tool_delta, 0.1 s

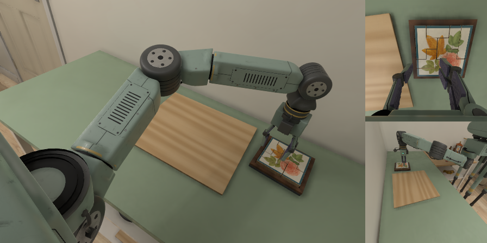R 340 506 458, 2 100 1, 79 -1 -62, 61. Base. Camera 581, 6 68 73, 100 -9 0

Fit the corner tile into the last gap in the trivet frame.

R488495467495512500540 B500500500
